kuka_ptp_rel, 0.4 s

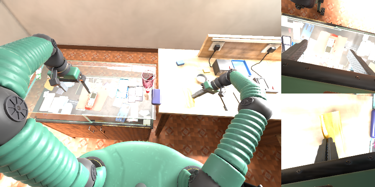R joints 39 76 28 51 -1 75 -35, 560 -324 971, -8 54 -84, -13 83 54, 3. L joints 20 10 -3 108 1 63 -23, 413 340 1210, 0 0 -100, 0 100 0, 110. Torso joints 781. Base. Head 5 60. Camera 101 4 1752, 50 4 -86, 8 -100 0

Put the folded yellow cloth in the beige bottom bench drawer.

R: PTP_REL {A1 -0.02, A2 -0.26, A3 0.01, A4 0.07, A5 0.06, A6 0.22, A7 0.15}
R: GRIP(11.7)
